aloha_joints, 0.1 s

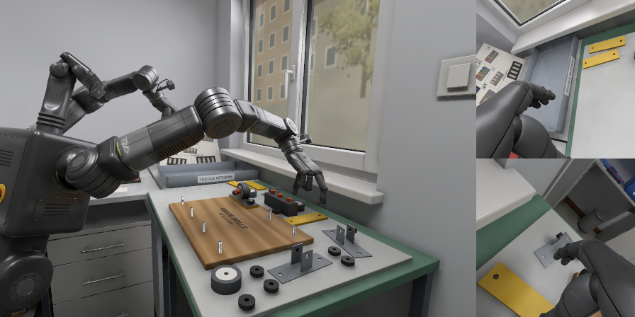R joints -24 131 17 63 96 -90 109, 515 -638 102, -1 1 -100, -44 -90 -1, 92, tips 15 -7 125, 24 101 125, 6 101 125, -10 40 66, -21 39 60. L joints 146 4 -84 83 91 -96 80, 498 -86 278, 0 0 -100, -100 0 0, 96, tips 15 12 123, 21 -106 124, 4 -106 125, -13 -107 122, -28 -104 102. Torso joints 104. Base. Camera -259 -816 335, 86 48 -15, 49 -87 2
[2.543, 0.063, -1.469, 1.453, 1.581, -1.676, 1.393, 1.00, 0.015, 0.012, 0.123, 0.021, -0.106, 0.124, 0.004, -0.106, 0.125, -0.013, -0.107, 0.122, -0.028, -0.104, 0.102, -0.425, 2.278, 0.293, 1.103, 1.679, -1.568, 1.906, 0.96, 0.015, -0.007, 0.125, 0.024, 0.101, 0.125, 0.006, 0.101, 0.125, -0.010, 0.040, 0.066, -0.021, 0.039, 0.060, 0.104, 0.000, 0.000, 0.000]

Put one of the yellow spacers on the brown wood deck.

[2.544, 0.064, -1.467, 1.455, 1.582, -1.678, 1.394, 1.00, 0.015, 0.012, 0.123, 0.021, -0.106, 0.124, 0.004, -0.106, 0.125, -0.013, -0.107, 0.122, -0.028, -0.104, 0.102, -0.565, 2.320, 0.328, 0.941, 1.747, -1.591, 1.947, 0.96, 0.015, -0.006, 0.125, 0.024, 0.101, 0.125, 0.006, 0.101, 0.125, -0.010, 0.040, 0.066, -0.021, 0.039, 0.060, 0.104, 0.000, 0.000, 0.000]
